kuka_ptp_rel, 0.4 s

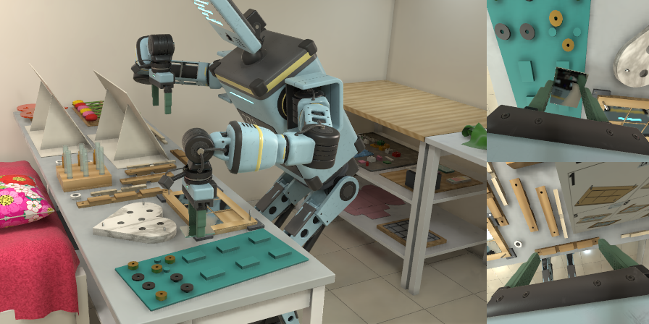R joints 121 39 -59 124 -75 115 -93, 397 -171 213, 0 0 -100, 0 -100 0, 110. L joints 117 65 -79 81 86 -95 8, 551 491 85, 1 0 -100, -12 -99 0, 55. Torso joints 307. Base. Camera 1070 1692 727, -44 -83 -34, -89 46 3

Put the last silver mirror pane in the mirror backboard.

R: PTP_REL {A1 0.05, A2 -0.01, A3 0.03, A4 -0.05, A5 0.03, A6 0.03, A7 -0.02}
L: PTP_REL {A1 0.48, A2 6.59, A3 -1.19, A4 20.48, A5 2.20, A6 0.29, A7 -14.94}
L: GRIP(44.8)
